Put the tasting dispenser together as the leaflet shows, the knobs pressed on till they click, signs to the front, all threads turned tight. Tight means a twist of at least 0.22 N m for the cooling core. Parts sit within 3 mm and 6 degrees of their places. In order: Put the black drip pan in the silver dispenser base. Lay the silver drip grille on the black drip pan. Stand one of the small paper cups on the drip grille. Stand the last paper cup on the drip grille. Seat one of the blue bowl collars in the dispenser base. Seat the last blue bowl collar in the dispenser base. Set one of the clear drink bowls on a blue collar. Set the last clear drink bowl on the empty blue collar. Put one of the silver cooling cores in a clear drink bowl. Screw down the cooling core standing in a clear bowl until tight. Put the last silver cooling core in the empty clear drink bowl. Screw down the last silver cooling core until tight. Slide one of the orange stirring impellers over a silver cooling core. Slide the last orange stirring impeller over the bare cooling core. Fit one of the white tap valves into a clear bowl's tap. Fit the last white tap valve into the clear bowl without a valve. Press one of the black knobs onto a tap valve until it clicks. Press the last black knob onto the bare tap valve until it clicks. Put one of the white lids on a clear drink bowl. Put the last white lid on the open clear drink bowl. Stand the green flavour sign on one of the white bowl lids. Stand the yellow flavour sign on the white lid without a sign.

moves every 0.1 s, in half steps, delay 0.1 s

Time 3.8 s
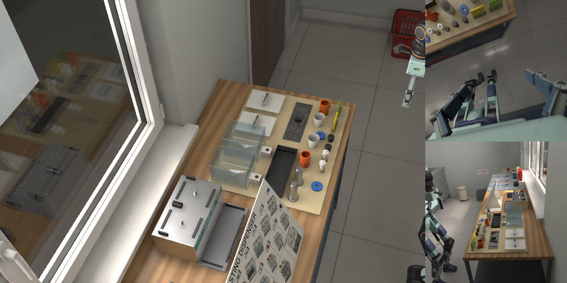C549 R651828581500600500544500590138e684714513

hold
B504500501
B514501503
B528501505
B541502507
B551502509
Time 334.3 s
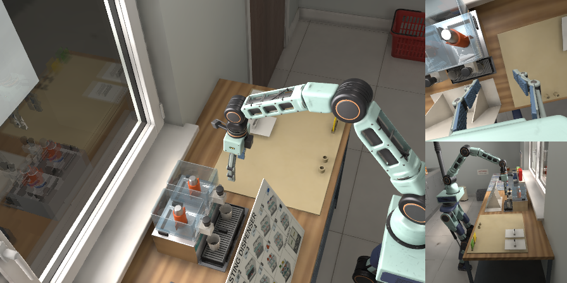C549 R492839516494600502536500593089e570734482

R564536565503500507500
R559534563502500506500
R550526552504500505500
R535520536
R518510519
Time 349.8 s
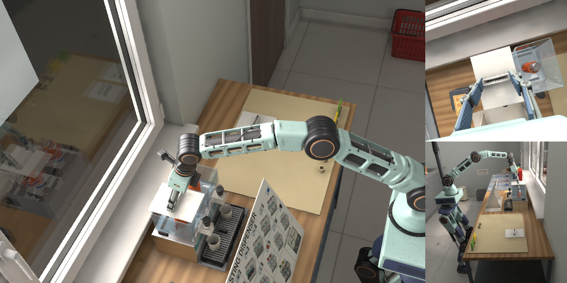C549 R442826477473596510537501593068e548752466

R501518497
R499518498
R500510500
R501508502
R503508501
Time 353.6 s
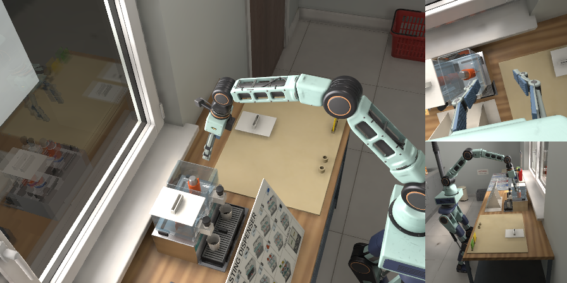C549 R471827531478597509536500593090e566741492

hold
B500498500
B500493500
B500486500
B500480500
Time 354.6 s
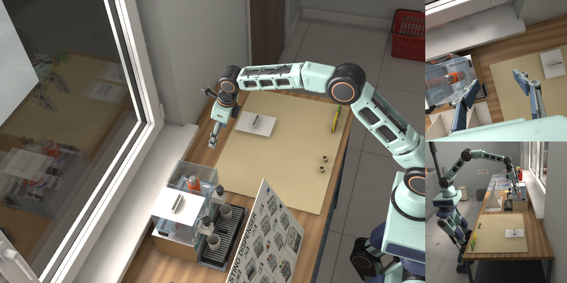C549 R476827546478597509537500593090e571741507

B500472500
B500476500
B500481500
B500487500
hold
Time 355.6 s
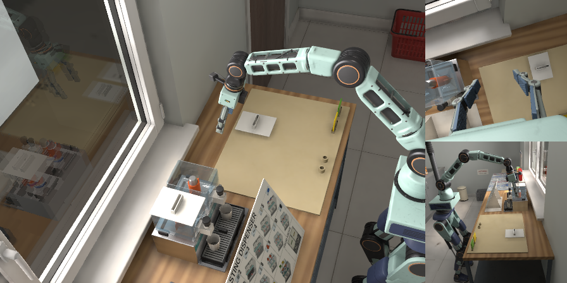C549 R482827560478597509537500593090e577741522

hold
R515506527
R530514555499500498500
R543520578
R546522587499500496500
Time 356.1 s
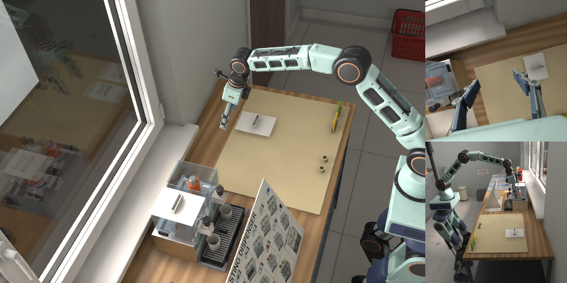C549 R487829569479597509537500593090e578742524

R550522592499500496500
R549524595
R549522595499500498500
R551524594499500496500
R550528592499500496500
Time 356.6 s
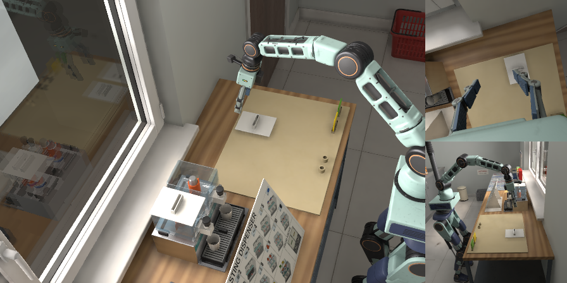C549 R500835594481598507536500593090e582748537

R546538587
R539558573499500498500
R530582557
R516598530
R506604510
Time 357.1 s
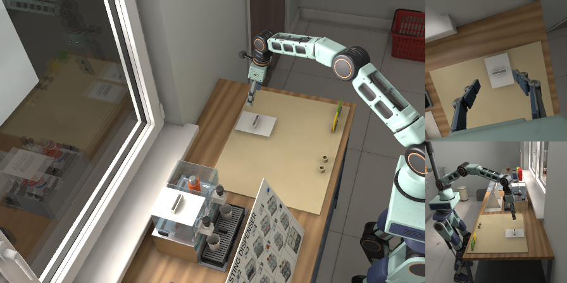C549 R511851614484598505536501593090e584762550

R501604502
R500596500
R500572500
R502550499
R500524500
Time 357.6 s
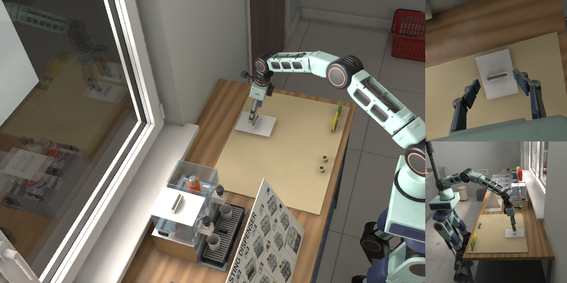C549 R511876615484598506536500593090e582774553

hold
hold
hold
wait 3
R502522499499502498500
R503544501
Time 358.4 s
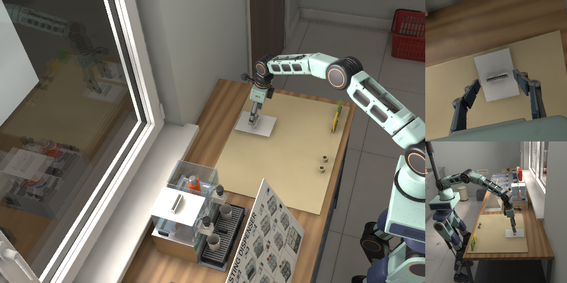C549 R512878615483598506536500593090e581775554

R502546499
R500530500
R500514500
hold
hold
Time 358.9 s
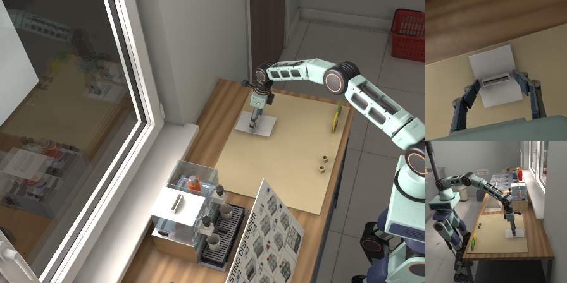C549 R512886615484599506537500593090e580781554

hold
R500500500500500500460
R500500500500500500460
R500500500500500500460
R500500500500500500460
R500500500500500500460
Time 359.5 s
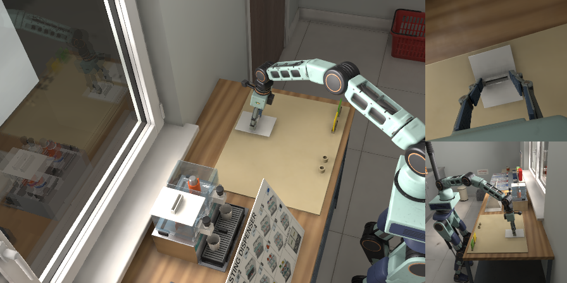C549 R512886615484599506537500593068e580781555

R500500500500500500490
R500500500500500500490
R500500500500500500490
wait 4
R500480500
R499458498
R494434490
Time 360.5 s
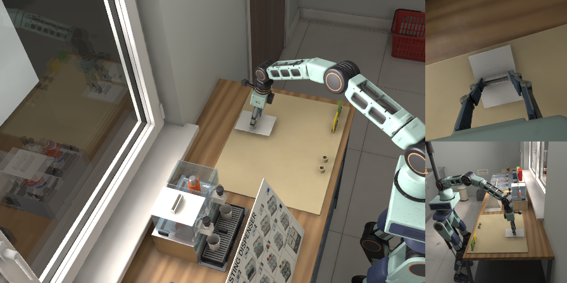C549 R512884615484599506537500593068e580780554

R488426475
R473430452
R462442433
R459452426
R458452424
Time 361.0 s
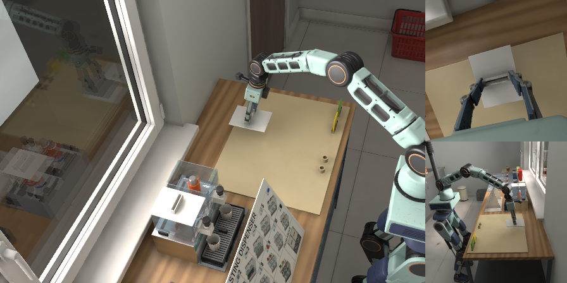C549 R505866603484599506537500593068e579766548

R458450424
R458450424e490466463
R456452425
R458452424500498500500
R458452424
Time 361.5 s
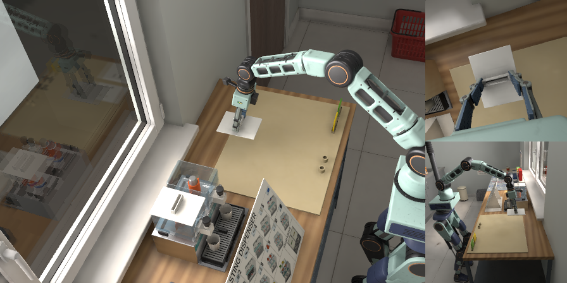C549 R493853582484599506537500593068e576755536

R460454430
R468464444
R476474460
R488486479
hold
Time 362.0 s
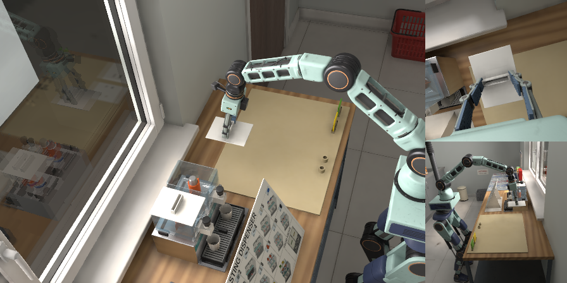C549 R485843566484599507536500593068e572750527

R500500500
hold
B500501500
B500506500
B500513500
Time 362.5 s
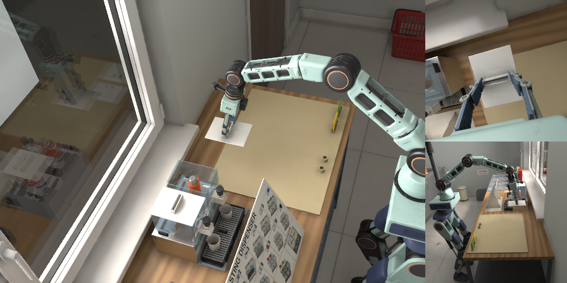C549 R484843566484599506536500593068e572750526

B500520500
B500524500
B500523500
B500517500
B500508500
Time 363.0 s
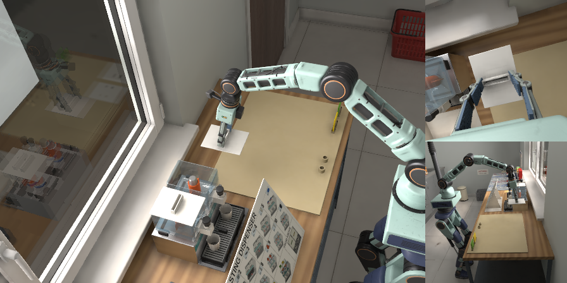C549 R480843555484599506536500593068e568750517

hold
hold
hold
hold
hold
hold
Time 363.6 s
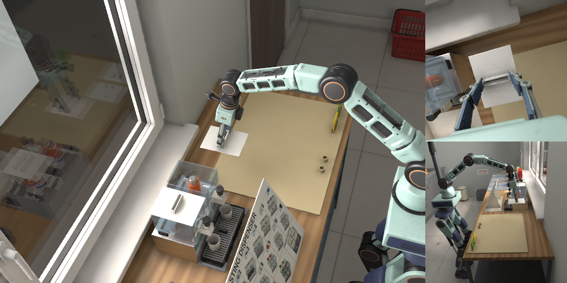C549 R480843555484599506536500593068e568750515

R488486479
R475472456
R466460438
R460452430
R459450426
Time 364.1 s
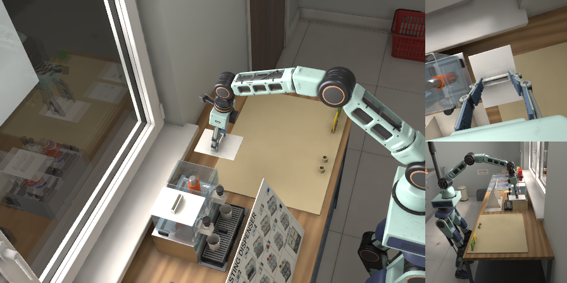C549 R474837545484599506536500593068e566749510

R456450425
R456452425
R455450423
R455450423
R458454424
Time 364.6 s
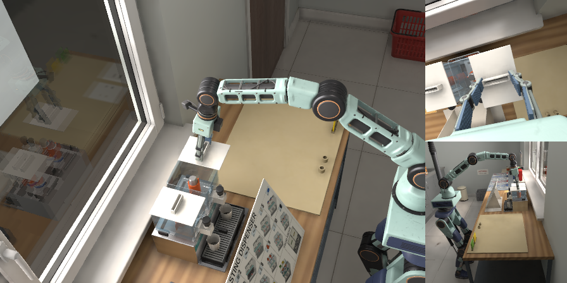C549 R462823523484599506536500593068e559751500

R460464430
R460472434
R471502451
R487544477
R498556494
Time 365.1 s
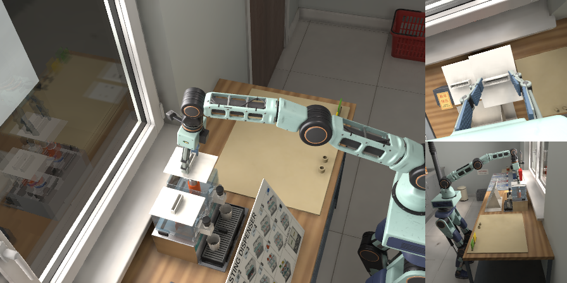C549 R453818507484599507536500593068e549765489

R500542500
R500524500
hold
hold
hold
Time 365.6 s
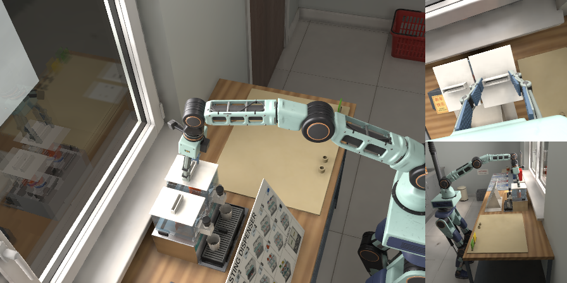C549 R453826507484599506536500593068e551762490

R500500500
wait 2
R500500500
R498508501
R498518501500498500500
R498518501
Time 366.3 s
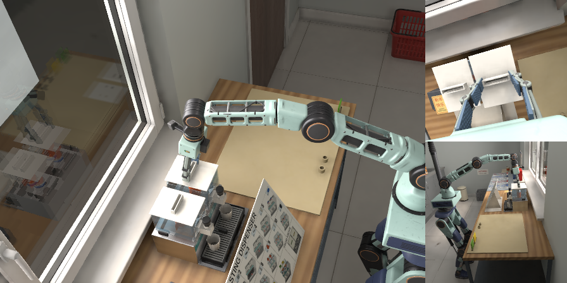C549 R452828507484599506536500593068e550763490

R500512500
R500508500
R500508500
R500508500
R500508500
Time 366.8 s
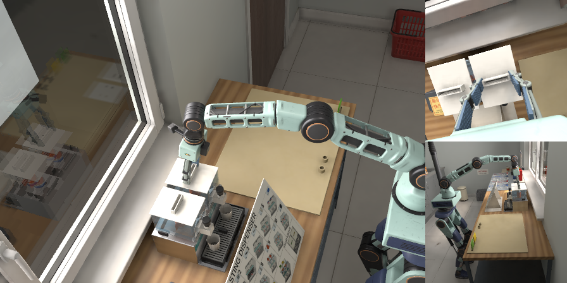C549 R452831507484599506536500593068e550763490

R502506499
hold
hold
R500504500500500500517
hold
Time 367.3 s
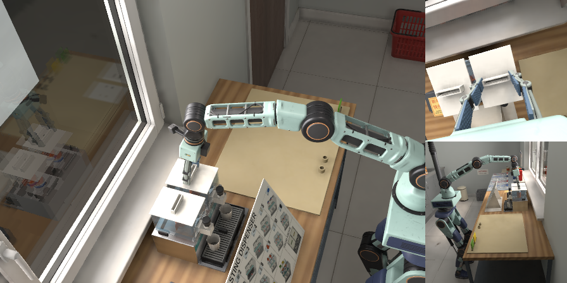C549 R452832507484599506536500593069e550763490

R500500500
hold
hold
hold
R500482500
R500464500
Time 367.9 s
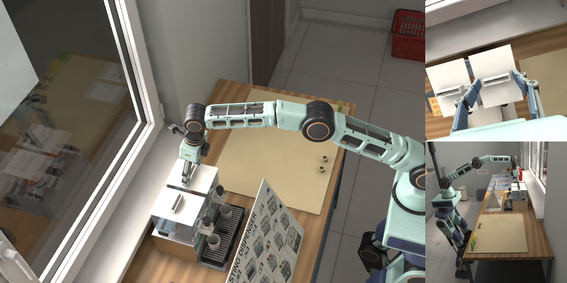C549 R452832507484599506536500593085e551762490

R503452501
R508454505
R528474523
R552500540501500502500
R566512554
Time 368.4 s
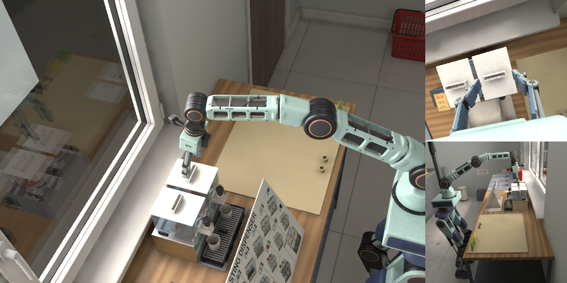C549 R455822509484598506536500593085e553758491

R576518559501500502500
R582524563
R585524564500500500500
R585526566500500500500
R585526564
